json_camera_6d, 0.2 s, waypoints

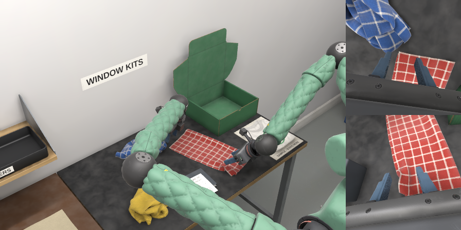R 253 188 1675, -55 33 77, 60 -48 64, 54. L -8 102 1813, -16 72 68, 59 -48 64, 50. Base. Camera 1223, -2 -81 -59
{"right": {"position": [0.253, 0.188, 1.675], "rotation": [-0.582, -0.810, -0.069, 0.597, -0.484, 0.640], "gripper": 0.054}, "left": {"position": [-0.008, 0.102, 1.813], "rotation": [-0.789, -0.506, 0.349, 0.594, -0.482, 0.643], "gripper": 0.050}, "base": [0.000, 0.000, 0.000]}

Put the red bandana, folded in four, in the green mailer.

{"right": {"position": [0.251, 0.177, 1.670], "rotation": [-0.606, -0.794, -0.035, 0.597, -0.484, 0.640], "gripper": 0.054}, "left": {"position": [-0.009, 0.094, 1.807], "rotation": [-0.789, -0.506, 0.349, 0.594, -0.483, 0.643], "gripper": 0.050}, "base": [0.000, 0.000, 0.000]}
